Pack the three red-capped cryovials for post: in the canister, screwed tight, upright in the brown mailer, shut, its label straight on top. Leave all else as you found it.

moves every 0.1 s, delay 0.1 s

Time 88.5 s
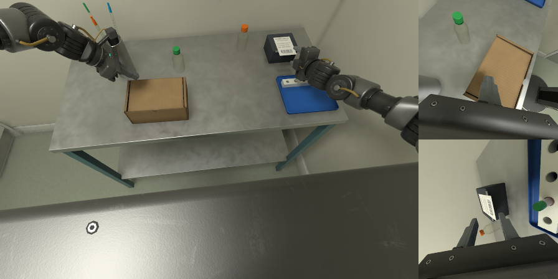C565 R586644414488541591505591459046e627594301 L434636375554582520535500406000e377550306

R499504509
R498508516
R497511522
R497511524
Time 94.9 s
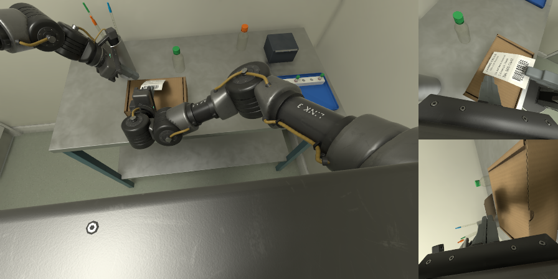C565 R449633360492534594503594466000e524589322 L434636375554582521536500407000e377550306

hold
R501504499
R501509498 L501500500
R501516497500499500500 L504501500
R500521496 L509504501
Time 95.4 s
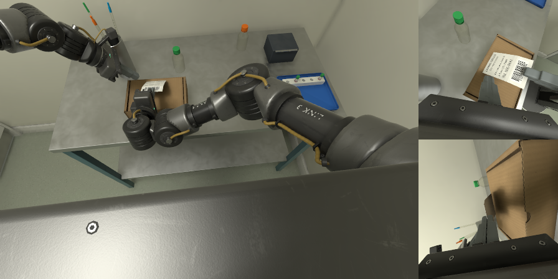C565 R449636360492534594503594466000e524590322 L434636375554582521536500407000e377550306

R501523495 L519508503
R501521495 L528512506500501500500
R501516496 L532514506
R501511497 L530515505
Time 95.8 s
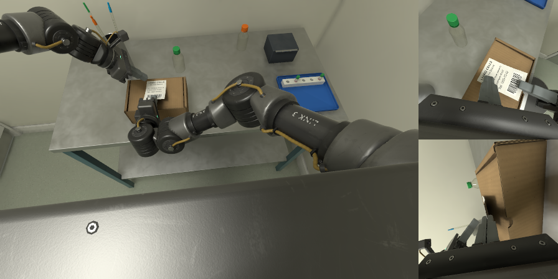C565 R449644358492534594503594466000e523594319 L442639377554582520535500406000e381552309

R501505499 L519517503
R500502499 L509518501
L502516500
L501511500
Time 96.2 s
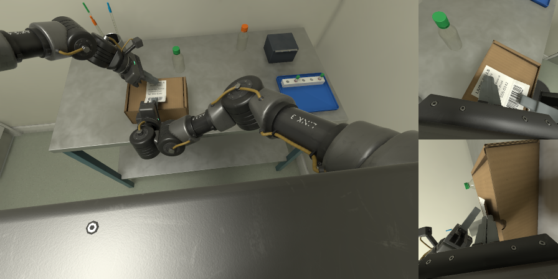C565 R449647358491534594503594466000e522595318 L449646378554582520535500406000e388557313

L500506500
hold
hold
R500500500500500500510
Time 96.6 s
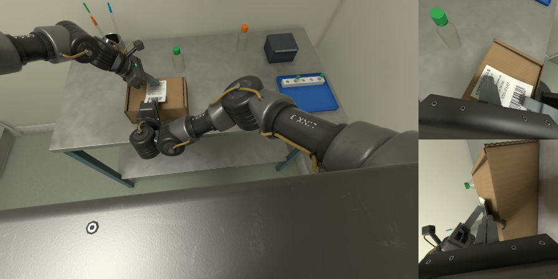C565 R449646358491534594503594466000e522595318 L449648378554582520535500406000e388559313

R500500500500500500509
hold
hold
hold
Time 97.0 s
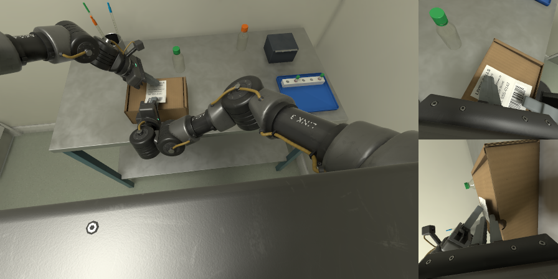C565 R449646358491534594503594466008e522595318 L449648378554582520535500406000e388559313

hold
R500499497
R501498493
R502496486
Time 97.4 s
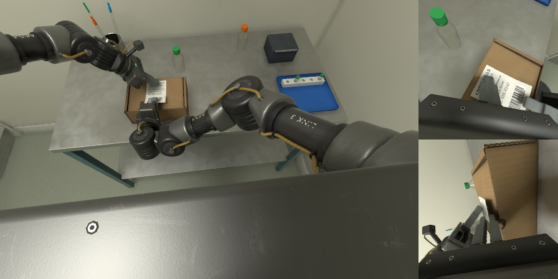C565 R449646357491534594503594466008e522595318 L449648378554582520535500406000e388559313

R503493477
R507491476499498498509 L500501499
R513491483498495495500 L501497497
R524492493496490490526 L501494492
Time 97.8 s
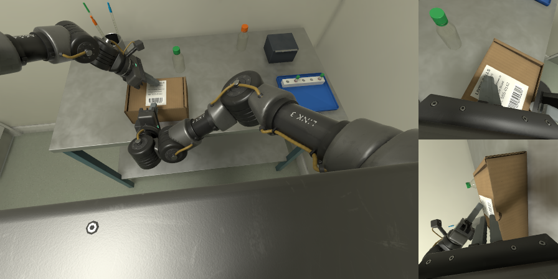C565 R451643348490535593505594465013e522593319 L449648378554582520535500406000e389559313

R533490497495486486500 L502492485
R541488498494483483522 L502495480
R544486497493481482500 L502502479
R543486497493481482519 L502507485
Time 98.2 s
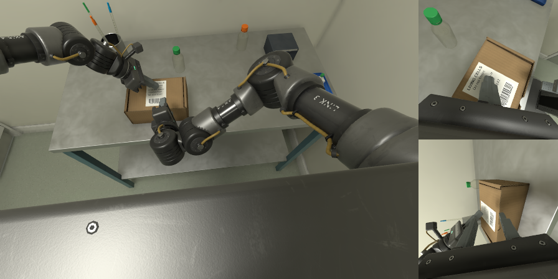C565 R467638346478546586535586462053e544587331 L450646371554582520535500406000e383557310

R540488497494483484500 L501510491
R530492498495487488503 L501507497
R519495500497492492500
R509498500499496496500 L500501498
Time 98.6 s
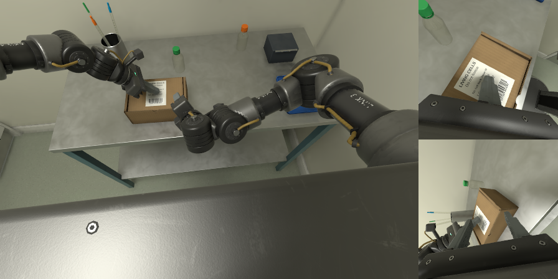C565 R478635345472556578555576465070e563591331 L450648369554582521535500406000e382559309

R503499501e503497502 L500498497
L500495492
L501492485
L502494480
